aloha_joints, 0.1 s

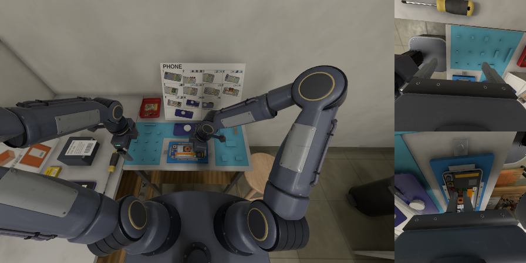R joints -1 47 29 115 -46 30 -26, 382 22 795, 1 34 -94, -100 1 0, 12. L joints 20 8 16 122 -29 52 -76, 347 272 886, 0 0 -100, 100 -1 0, 110. Torso joints 443. Base. Head 0 56. Camera 43 1 1444, 56 0 -83, 0 -100 0
[0.344, 0.147, 0.275, 2.131, -0.505, 0.903, -1.334, 1.00, -0.023, 0.815, 0.498, 2.004, -0.798, 0.519, -0.458, 0.11, 0.443, 0.000, 0.000, 0.000, 0.000, 0.977]

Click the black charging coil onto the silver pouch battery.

[0.344, 0.147, 0.275, 2.131, -0.505, 0.903, -1.334, 1.00, -0.027, 0.812, 0.501, 2.001, -0.794, 0.528, -0.456, 0.11, 0.443, 0.000, 0.000, 0.000, -0.001, 0.976]
